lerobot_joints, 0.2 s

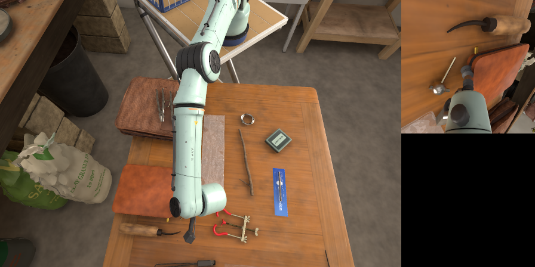R joints 59 82 28 39 110 -63 7, 709 -686 11, -27 -49 -83, -40 -72 56, 40. Camera 811 -650 757, -34 26 -90, 62 78 0
{"j1.pos": 58.9, "j2.pos": 81.7, "j3.pos": 28.1, "j4.pos": 39.1, "j5.pos": 110.2, "j6.pos": -62.9, "j7.pos": 7.3, "grip.pos": 100}

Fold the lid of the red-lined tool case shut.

{"j1.pos": 59.0, "j2.pos": 81.7, "j3.pos": 28.2, "j4.pos": 39.3, "j5.pos": 110.1, "j6.pos": -62.7, "j7.pos": 7.5, "grip.pos": 100}
